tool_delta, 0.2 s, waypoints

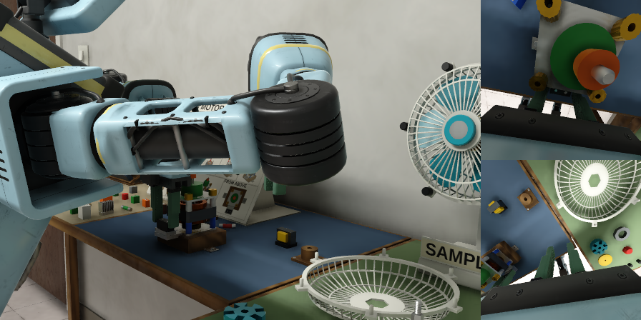R 60 197 908, 0 100 0, 37 0 -93, 25. L -147 307 1087, 0 100 0, 67 0 -74, 45. Base. Camera 371, 0 17 99, 100 -1 0

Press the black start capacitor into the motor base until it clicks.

R500500500 L500500478 B500500500
